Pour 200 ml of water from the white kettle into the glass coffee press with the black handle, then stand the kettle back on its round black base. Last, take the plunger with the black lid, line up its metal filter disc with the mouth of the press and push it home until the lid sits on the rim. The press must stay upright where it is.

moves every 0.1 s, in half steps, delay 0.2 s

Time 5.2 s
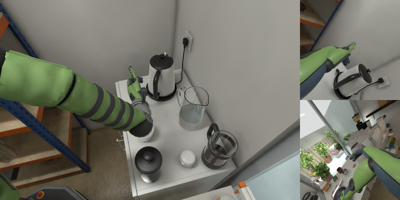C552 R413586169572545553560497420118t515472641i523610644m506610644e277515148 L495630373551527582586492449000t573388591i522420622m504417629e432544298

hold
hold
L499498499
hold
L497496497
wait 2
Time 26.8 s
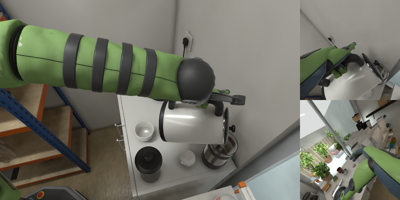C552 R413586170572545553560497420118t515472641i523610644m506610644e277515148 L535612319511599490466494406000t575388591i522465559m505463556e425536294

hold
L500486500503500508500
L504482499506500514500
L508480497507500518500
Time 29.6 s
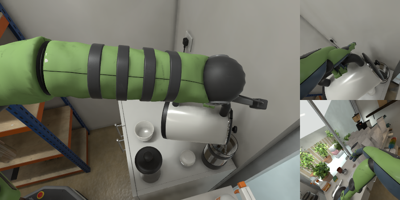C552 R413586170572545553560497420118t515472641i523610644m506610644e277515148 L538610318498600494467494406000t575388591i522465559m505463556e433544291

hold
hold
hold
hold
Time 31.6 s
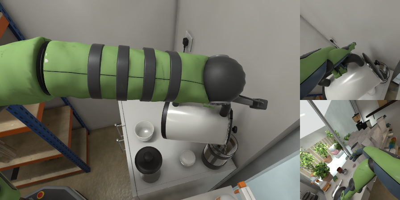C552 R413586170572545553560497420118t515472641i523610644m506610644e277515148 L538610318498600494467494406000t575388591i522465559m505463556e433544291

hold
hold
hold
hold
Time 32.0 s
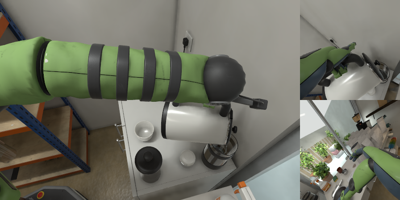C552 R413586170572545553560497420118t515472641i523610644m506610644e277515148 L538610318498600494467494406000t575388591i522465559m505463556e433544291

hold
hold
hold
hold
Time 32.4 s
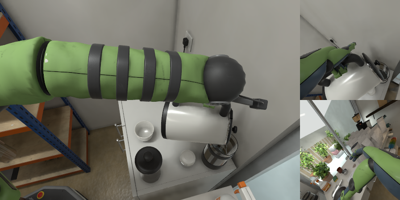C552 R413586170572545553560497420118t515472641i523610644m506610644e277515148 L538610318498600494467494406000t575388591i522465559m505463556e433544291

hold
hold
hold
hold
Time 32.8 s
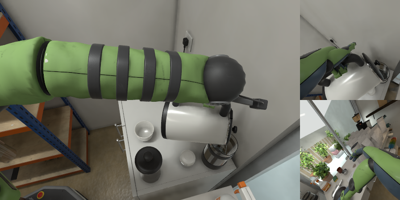C552 R413586170572545553560497420118t515472641i523610644m506610644e277515148 L538610318498600494467494406000t575388591i522465559m505463556e433544291

hold
hold
hold
hold
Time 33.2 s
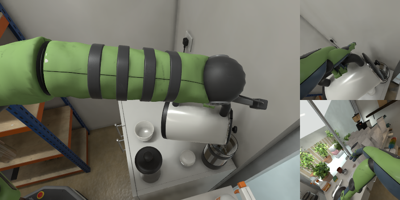C552 R413586170572545553560497420118t515472641i523610644m506610644e277515148 L538610318498600494467494406000t575388591i522465559m505463556e433544291

hold
hold
hold
hold
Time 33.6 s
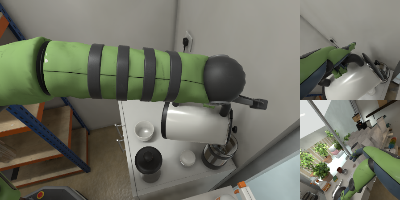C552 R413586170572545553560497420118t515472641i523610644m506610644e277515148 L538610318498600494467494406000t575388591i522465559m505463556e433544291

hold
hold
hold
hold
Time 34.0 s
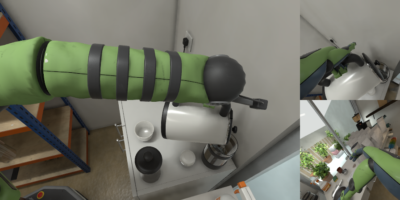C552 R413586170572545553560497420118t515472641i523610644m506610644e277515148 L538610318498600494467494406000t575388591i522465559m505463556e433544291

L487490502500500497500
L476492505497500489500
L462492508494500477500
L453494508492500470500
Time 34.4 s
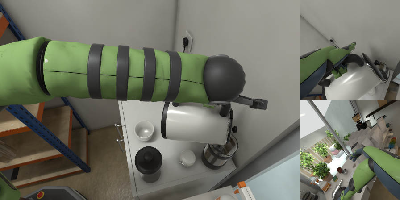C552 R413586169572545553560498420118t515472641i523610644m506610644e277515148 L538610319500600494466494406000t575388591i522465559m505463556e430541292

L451498508489500465500e417432523
L453502508489498465500e421442521
L459504508488498463500e430452518
L465504508489496465500
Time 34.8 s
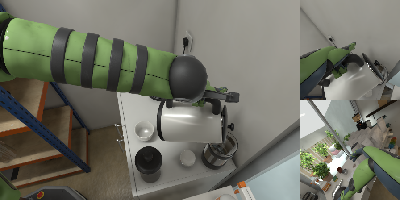C552 R413586170572545553560497420118t515472641i523610644m506610644e277515148 L532611320519597488465495406000t575388591i522465559m505463556e416529296

L468490511489492465500
L468474511489486468500
L471456513491482469500
L471450516492478468500
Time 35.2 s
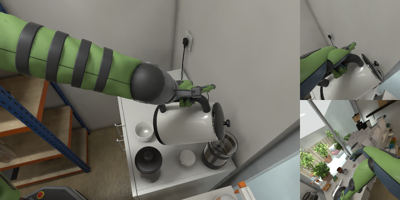C552 R413586170572545553560498420118t515472641i523610644m506610644e277514148 L528612321541590482467496406000t575388591i522465559m505463556e406523299

L474446522495478468500
L476448527495478468500
L478448534495478468500
L479452536497478466500
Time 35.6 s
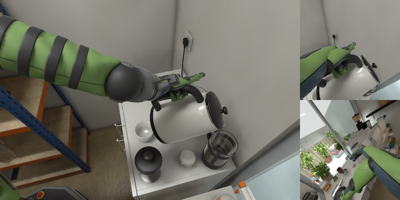C552 R413586170572545553560498420118t515472641i523610644m506610644e277514148 L525604324560578484479497402000t574388591i522465559m505464555e397519301

L481452540498480465500
L481454540499480466500
L481454546499480466500t497499499
L481456548501480467500t496498499
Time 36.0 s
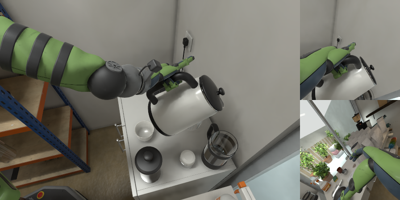C552 R413586170572545553560497420118t515472641i523610644m506610644e277514148 L523596331577563491490497401000t573388592i522465559m505464554e391518305

L483458553502478466500t495498499
L484460554504478465500t493497499
L484462554505480466500t493497499
L484462554506480465500t494498499
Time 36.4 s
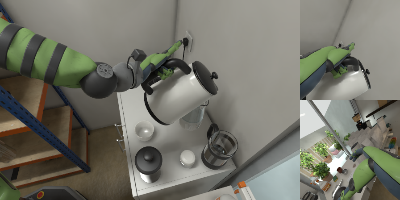C552 R413586170572545553560497420118t515472641i523610644m506610644e277514148 L521588340589546501502498400000t569386590i522465559m505464554e390518306

L483466555508480466500
L483468558508478466500t498499499
L483472561508476469500
L483474567509474470500
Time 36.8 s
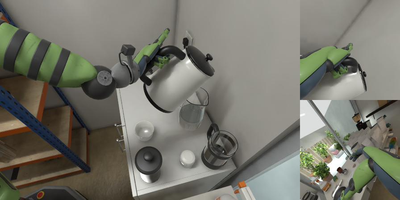C552 R413586170572545553560497420118t515472641i523610644m506610644e277514148 L519582351596526514514500401000t561383589i522465559m505464553e392518306

L482480571511474472500t499500500
L482488580511472474500
L483498581512470476500
L482504582512468479500
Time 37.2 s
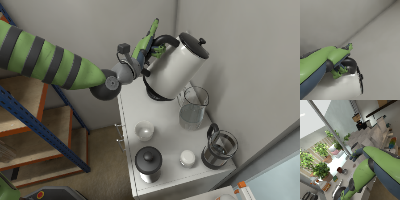C552 R413586170572545553560497420118t515472641i523610644m506610644e277514148 L517578364596507529529501404000t560383589i522465559m505465553e400521303

L483514581512466479500
L483522584512464481500e596560476
L487536585511462486500
L490548585510460490500
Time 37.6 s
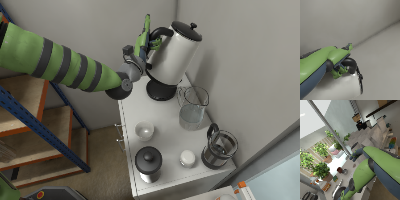C552 R413586170572545553560497420118t515472641i523610644m506610644e277514148 L514579379588491546546501411000t560383589i522465559m505465553e414529300

L492564581508460491500
L493578577507460493500
L496590568507460496500
L497598561507458496500
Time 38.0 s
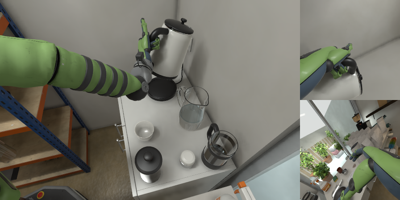C552 R413586170572545553560497420118t515472641i523610644m506610644e277515148 L512587393577484562563502423000t560383589i522465559m505465553e427539298

L500604552507458496500
L502610547507460496500
L502610538508464497500
L501604531507470498500
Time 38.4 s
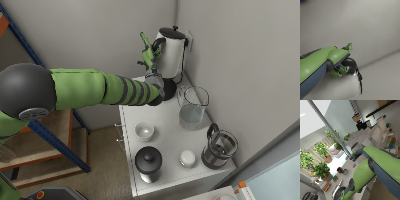C552 R413586170572545553560497420118t515472641i523610644m506610644e277515148 L512607406556478580582502443000t560383589i522465559m505465553e446568302

L498584520506480497500
L497558511
L497528503
hold
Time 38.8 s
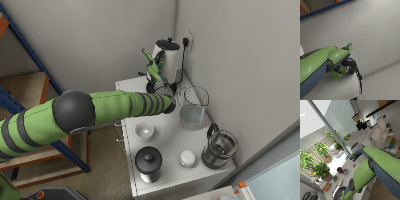C552 R413586170572545553560497420118t515472641i523610644m506610644e277515148 L511625412542475587591503458000t560383589i522465559m506465553e451590307

hold
hold
hold
hold
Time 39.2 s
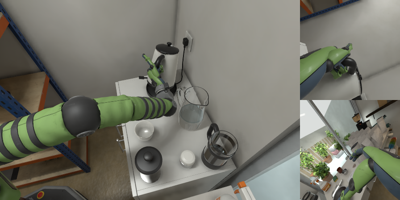C552 R413586170572545553560497420118t515472641i523610644m506610644e277515148 L511628412541474587591502458000t560383589i522465559m506465553e451592307

L499490499501500499500
L500490500
hold
hold
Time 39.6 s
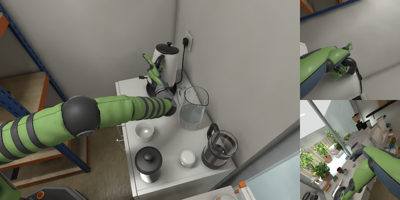C552 R413586170572545553560497420118t515472641i523610644m506610644e277515148 L511628412541474587591502458000t560383589i522465559m506465553e451592307

hold
hold
L496470496500506500500
L496446493497512500500
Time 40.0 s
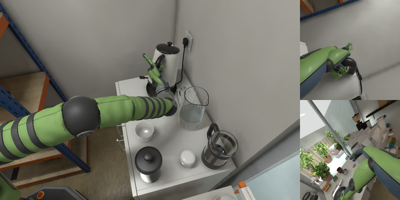C552 R413586170572545553560497420118t515472641i523610644m506610644e277515148 L512628412541474587591501458000t560383589i522465559m506465553e451592308

L495412485497520500500
L495392479496526501500
L498380473496530501500
L499374469494532503500
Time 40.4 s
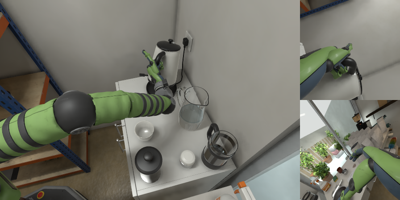C552 R413586170572545553560497420118t515472641i523610644m506610644e277515148 L512620411548476584587501451000t560383589i522465559m506465553e449577304

L502376460494532503500
L505378455494532506500
L510386443496534504500
L513392435497536506500
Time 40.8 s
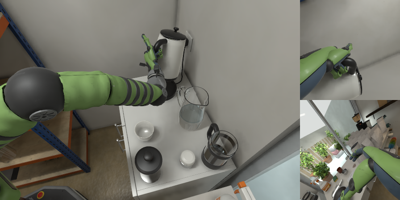C552 R413586170572545553560497420118t515472641i523610644m506610644e277515148 L513600404564480574576500435000t560383589i522465559m506465553e438554300

L518404423496536507500
L522412416495536509500
L527426409493536513500
L529438406493536516500
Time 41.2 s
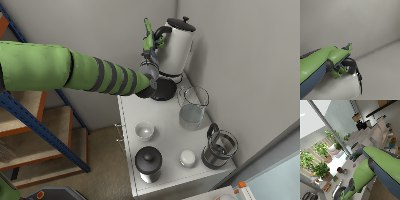C552 R413586170572545553560497420118t515472641i523610644m506610644e277515148 L517583392578485560561500421000t560383589i522465559m505465553e424536298

L529452406492534520500
L528462408490532521500
L527472409491532524500
L525482413491530527500
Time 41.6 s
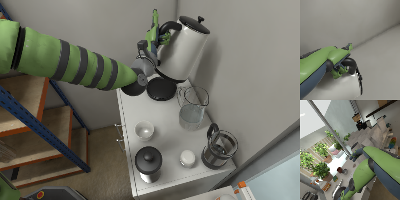C552 R413586170572545553560498420118t515472641i523610644m506610644e277515148 L524574375590496543543501410000t560383589i522465559m505465553e411526299

L523492419492528531500
L520498427492524534500
L516504435494522535500
L513508440494520535500
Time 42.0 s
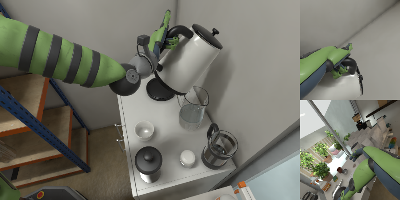C552 R413586170572545553560497420118t515472641i523610644m506610644e277515148 L529573359595513527527500404000t560383589i522465559m505465553e403522300

L510514443494518538500
L510516446495518540500
L507518446495518540500
L506520448498518540500
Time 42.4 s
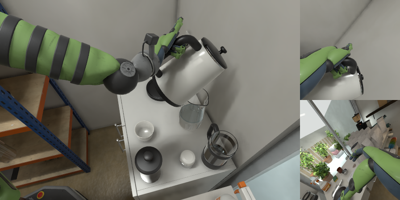C552 R413586170572545553560497420118t515472641i523610644m506610644e277515148 L532577349593533515516501401000t560383589i522465559m505465553e399520301

L505522449498516540500
L505524452499516541500
L503526453499516541500
L503526456502518541500
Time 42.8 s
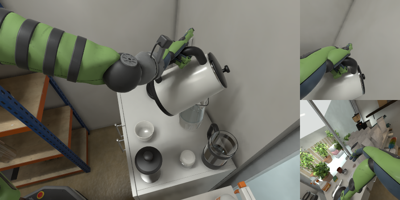C552 R413586170572545553560497420118t515472641i523610644m506610644e277515148 L534583339585553505505501400000t560383589i522465559m505464554e400520299

L502526458502518541500
L501528459502518541500
L501528462504516542500
L499528463505516541500
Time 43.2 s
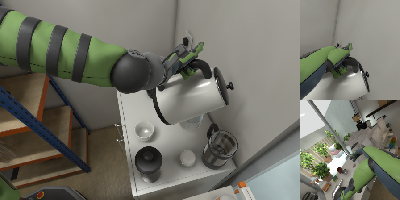C552 R413586170572545553560497420118t515472641i523610644m506610644e277515148 L535589332573568498496501400000t560383589i522465558m505464554e402521298

L501528465506518542500
L501530470508518541500
L501530473508518541500
L501530476509518539500
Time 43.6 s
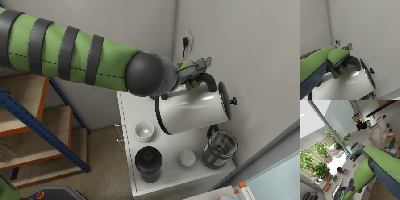C552 R413586170572545553560497420118t515472641i523610644m506610644e277515148 L535598325553584493485501401000t560383589i522465558m505464555e409524296

L501528479511516538500t503501501
L504526482511516535500t506502501
L503520486509512531500t509503502
L501512490506510525500t510504502
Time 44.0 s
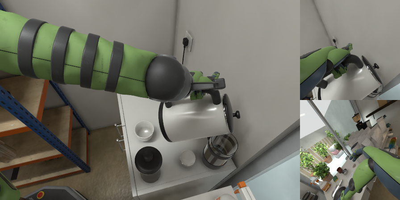C552 R413586170572545553560497420118t515472641i523610644m506610644e277515148 L535605321533594493474501403000t562383589i522465558m505463555e416529294

L497502494503506517500
hold
hold
hold
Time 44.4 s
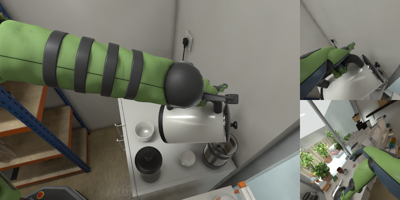C552 R413586170572545553560497420118t515472641i523610644m506610644e277515148 L535609319520598494469500405000t573387591i522465558m505463556e420532293

L496490499503500503500
hold
L496490499
hold
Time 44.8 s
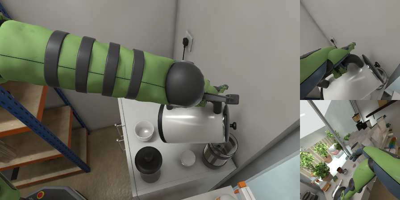C552 R413586170572545553560497420118t515472641i523610644m506610644e277515148 L535609319520598494469500405000t573388591i522465558m505463556e421532293

hold
hold
hold
hold
